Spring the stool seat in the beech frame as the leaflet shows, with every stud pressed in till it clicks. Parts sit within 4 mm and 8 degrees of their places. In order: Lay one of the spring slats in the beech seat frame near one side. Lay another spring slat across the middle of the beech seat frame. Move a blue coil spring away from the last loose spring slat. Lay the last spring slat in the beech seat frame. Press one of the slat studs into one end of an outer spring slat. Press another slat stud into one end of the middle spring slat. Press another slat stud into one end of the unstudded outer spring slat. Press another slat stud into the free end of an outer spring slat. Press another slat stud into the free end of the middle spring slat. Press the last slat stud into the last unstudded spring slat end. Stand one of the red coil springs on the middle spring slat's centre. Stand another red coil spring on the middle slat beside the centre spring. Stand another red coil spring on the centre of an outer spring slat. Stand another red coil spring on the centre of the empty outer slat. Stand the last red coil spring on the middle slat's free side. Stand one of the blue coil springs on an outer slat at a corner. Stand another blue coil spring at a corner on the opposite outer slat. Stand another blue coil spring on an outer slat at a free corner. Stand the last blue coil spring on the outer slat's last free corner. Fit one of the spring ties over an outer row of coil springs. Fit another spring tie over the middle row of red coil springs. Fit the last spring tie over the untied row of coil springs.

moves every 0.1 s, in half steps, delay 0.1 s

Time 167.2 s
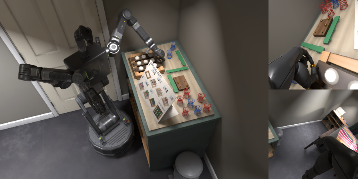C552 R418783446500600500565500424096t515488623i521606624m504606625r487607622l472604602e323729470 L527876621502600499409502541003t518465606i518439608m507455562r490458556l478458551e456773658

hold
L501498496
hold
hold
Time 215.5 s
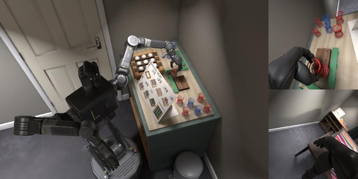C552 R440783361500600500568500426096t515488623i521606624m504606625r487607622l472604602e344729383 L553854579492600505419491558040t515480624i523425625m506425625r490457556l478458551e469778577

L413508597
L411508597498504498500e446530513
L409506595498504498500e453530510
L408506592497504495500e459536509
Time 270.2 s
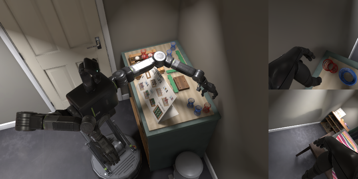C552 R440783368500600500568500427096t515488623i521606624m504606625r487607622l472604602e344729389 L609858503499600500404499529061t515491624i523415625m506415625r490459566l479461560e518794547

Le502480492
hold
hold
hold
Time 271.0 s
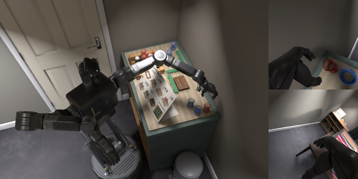C552 R440783368500600500568500427096t515488623i521606624m504606625r487607622l472604602e344728389 L609858503499600500405499530061t515491624i523415625m506415625r490459566l479461560e519790546

L502540472500526498500
L502540472500528500500e514524476
L500538473498526500500e513528478
Re502502502 L499534477498520500500e509530479
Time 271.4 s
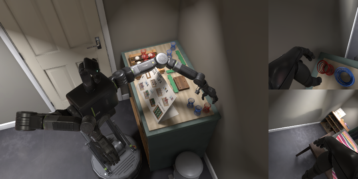C552 R440784368500600500568500427096t515488623i521606624m504606625r487607622l472604602e344728389 L610866498500600500411500546061t515491624i523415625m506415625r490459566l479461560e521793541

L499518485498512498500
L497506493
hold
hold
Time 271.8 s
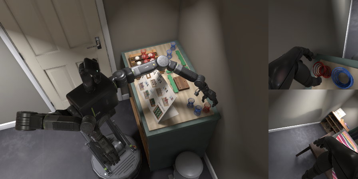C552 R440783368500600500568500427096t515488623i521606624m504606625r487607622l472604602e344729390 L610870495501600500415501552061t515491624i523415625m506415625r490459566l479461560e522797539

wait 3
L498496502
hold
hold
L496498499
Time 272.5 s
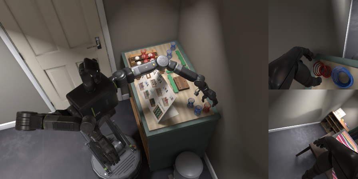C552 R440783368500600500568500427096t515488623i521606624m504606625r487607622l472604602e344729390 L610870496501600500415501552061t515491624i523415625m506415625r490459566l479461560e522797539

hold
L498500500502502500500
L498514498502502502500
L497530495
L497534495
L498528498
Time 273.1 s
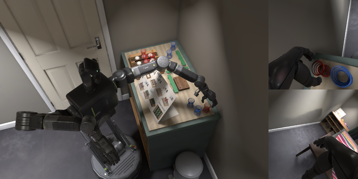C552 R440783368500600500568500427096t515488623i521606624m504606625r487607622l472604602e344729390 L609873496499600500415499553061t515491624i523415625m506415625r490459566l479461560e523798538

L498520500
L496514499
hold
L498500498
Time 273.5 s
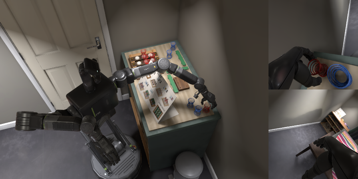C552 R440783368500600500568500427096t515488623i521606624m504606625r487607622l472604602e344729390 L609878495499600500415499553061t515491624i523415625m506415625r490459566l479461560e523800536

hold
hold
hold
Lt500494500i500506500m500506500
Lt500488500i500511500m500511500
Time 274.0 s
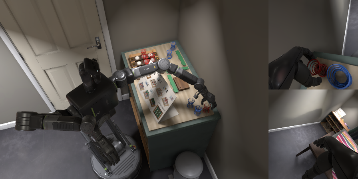C552 R440783368500600500568500427096t515488623i521606624m504606625r487607622l472604602e344729390 L609878495499600500415499553061t515491624i523415625m506415625r490459566l479461560e523800536

Lt500488500i500512500m500512500
Lt500496500i500501500m500501500
Lt500492499i500502500m500502499r500500498l500500498
Lt501487498i500505499m500505498r500500497l501500497
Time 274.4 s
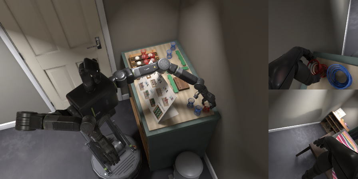C552 R440783368500600500568500427096t515488623i521606624m504606625r487607622l472604602e344729390 L609878495499600500415499553044t515483625i523424625m506424625r490459566l479461560e523800536

L498496500m500507498
L498492500t501487498i499509499m500509498r500500497l501499497
L500480502r500500497
L502460502500502500500l500500498
